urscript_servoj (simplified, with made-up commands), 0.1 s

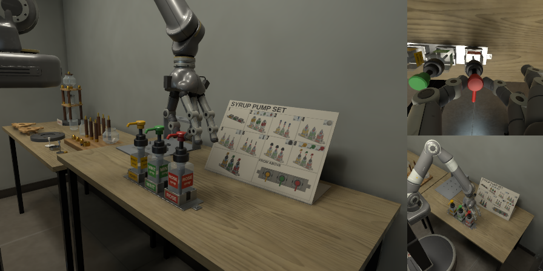R joints -13 41 -45 122 32 41 4, 444 -212 209, -5 -6 -100, 23 -97 5, 24, tips 0 -25 175, 30 95 176, 0 23 178, -30 95 176. Torso joints 924. Base. Camera 88 -882 381, 52 82 -23, 85 -53 3
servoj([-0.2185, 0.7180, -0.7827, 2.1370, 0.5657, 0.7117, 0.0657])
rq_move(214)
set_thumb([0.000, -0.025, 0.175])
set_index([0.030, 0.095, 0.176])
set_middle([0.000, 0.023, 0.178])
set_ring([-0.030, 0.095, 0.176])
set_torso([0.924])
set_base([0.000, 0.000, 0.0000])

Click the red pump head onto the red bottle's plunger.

rq_move(235)
set_thumb([0.000, -0.026, 0.175])
set_middle([0.000, 0.023, 0.179])
set_base([0.000, 0.000, -0.0001])
